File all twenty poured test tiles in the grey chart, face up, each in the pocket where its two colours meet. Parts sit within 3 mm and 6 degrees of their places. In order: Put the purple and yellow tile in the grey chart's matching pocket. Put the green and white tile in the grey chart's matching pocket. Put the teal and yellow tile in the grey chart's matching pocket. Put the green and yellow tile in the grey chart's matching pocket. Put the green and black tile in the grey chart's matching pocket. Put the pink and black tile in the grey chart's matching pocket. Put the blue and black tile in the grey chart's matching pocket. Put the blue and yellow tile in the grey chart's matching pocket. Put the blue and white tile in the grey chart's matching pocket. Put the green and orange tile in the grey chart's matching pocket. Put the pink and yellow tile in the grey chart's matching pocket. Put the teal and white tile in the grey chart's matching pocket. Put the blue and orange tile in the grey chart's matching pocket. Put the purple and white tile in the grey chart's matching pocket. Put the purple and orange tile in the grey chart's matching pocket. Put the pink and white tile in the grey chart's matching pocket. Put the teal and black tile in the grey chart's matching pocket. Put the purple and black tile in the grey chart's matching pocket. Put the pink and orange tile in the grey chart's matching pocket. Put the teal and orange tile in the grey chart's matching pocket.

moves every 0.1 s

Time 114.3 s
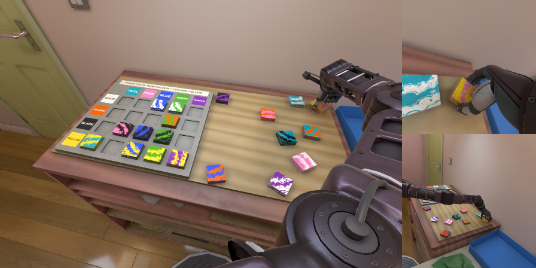C550 R617615385500600500581500559047t513509605i520569605m505569605r491534553l483533548e587556305 E469550

R497479498r500500498l500500498
R484477494500495500500r500500498l500500498
R468479490500489500500
R453483486500484500500i500490499r500500498l500500498
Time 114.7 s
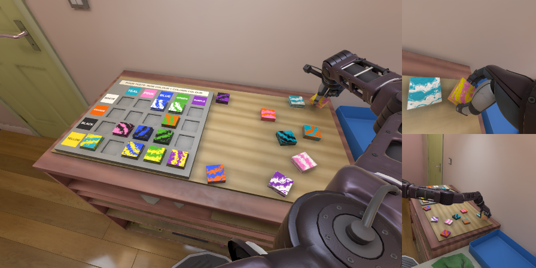C550 R612608384500600500577500564047t513509604i520568605m505568605r492534551l482533546e591554301 E469549

R445487484500482500500
R441491483500480501500r500501498l500501498
R439494484500479501500
R440496484499480501500
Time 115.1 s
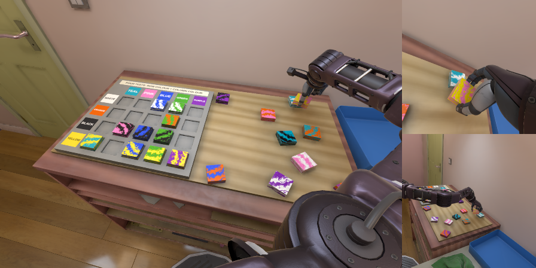C550 R591604379500600501559499581047t513509604i520568605m505568605r492534549l482534543e596552294 E469550

R439496484499480500500
R439496483499480500500r500501499l500501499
R439497483500479500500
R440498483500479501500
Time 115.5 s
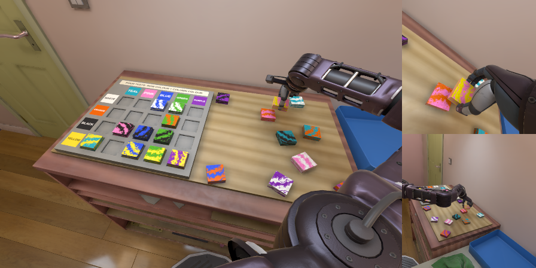C550 R568602373501600501535499594047t513509604i520568605m505568605r492535548l482535543e597552293 E469550

R440498483499479501500
R440498483499480501500
R440498484499480500500
R440499484500479500500
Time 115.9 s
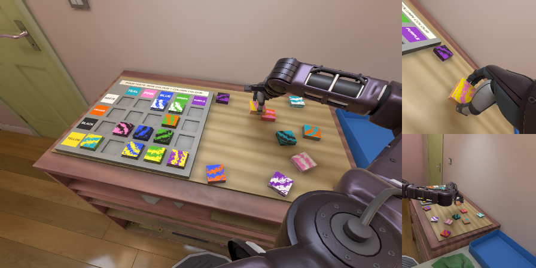C550 R546601367500600500509500600047t513509604i520568605m506568605r492535547l482535542e594552297 E469550

R440499484500479500500
R440499483500479501500
R441499483499480501500
R441500483499480500500
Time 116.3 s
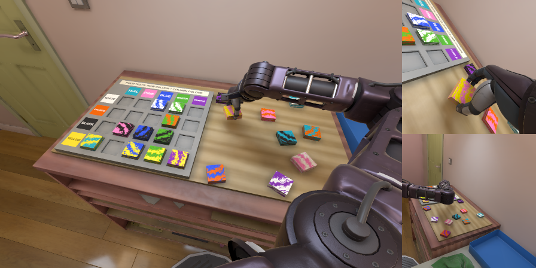C550 R523601361500600500481500598047t513509604i520568605m506568605r492535547l482535542e588554306 E469550

R440500484500480500500
R441500484500480500500e471497527
R441500483500480501500t502520497r500501499
R441499484500480500500
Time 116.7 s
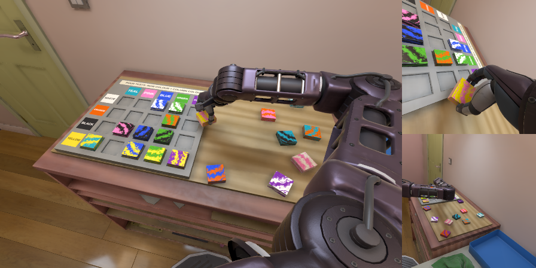C550 R500601355500600500456500590047t513509604i520568605m506568605r492536547l482535542e576555316 E469550

R441501483500480500500
R441501483500480500500
R441502483500480501500e458501520
R441502483500480501500
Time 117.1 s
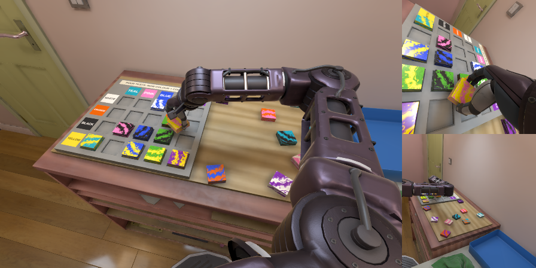C550 R478602349500600500433500575047t513509604i520568605m506568605r492536547l482535542e560556325 E469549

R442502484500480500500
R442502483500480500500
R441503483500480501500
R441504483500480501500
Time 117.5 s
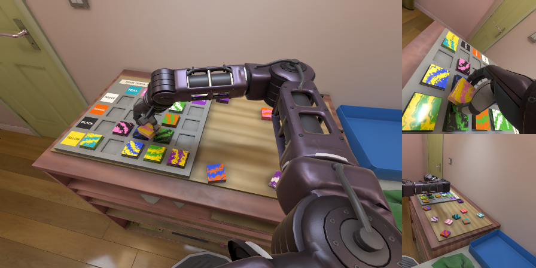C550 R455602343501600500416501554047t513509604i520568605m506568605r492536547l482535542e542556331 E469550

R443505483500480501500e450503503
R447506484500482500500e453503500
R455506487501485501500e459503498
R465507489501488501500
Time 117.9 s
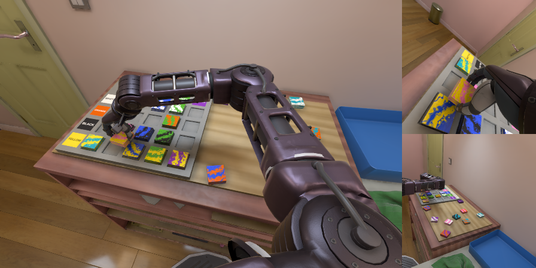C550 R435606337501600500405501533047t513509604i520568605m506568605r492536547l482535542e524559331 E469549

R474506492501491501500
R483506494500494500500
R490506496500497500500
hold
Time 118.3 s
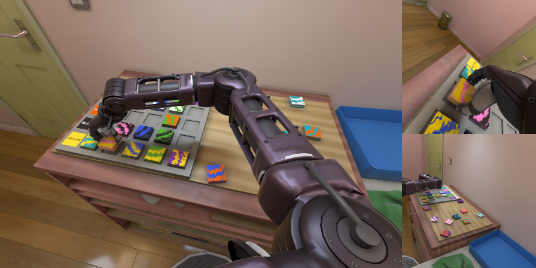C550 R427608335500600500403500523047t513509604i520568605m506568605r492536547l482535542e517560330 E469550

R499501499
hold
hold
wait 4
R500505499500499500500
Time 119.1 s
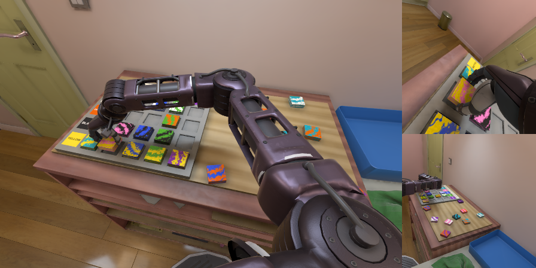C550 R427609335500600500403500523047t513509604i520568605m506568605r492536547l482535542e516560330 E469550

R499510499
R499512499
R499510498
R500507498
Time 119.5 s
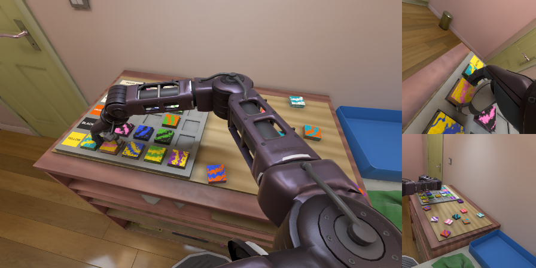C550 R427613335500600500403500522047t513509604i520568605m505568605r492536547l482535542e516563330 E469550

R500505498
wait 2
Rt501519498i499491499m499491498
R500502499t500509500i499496500m500496500
Rt500499500i500501500m500501500
R500503499t500498500i500502500m500503500
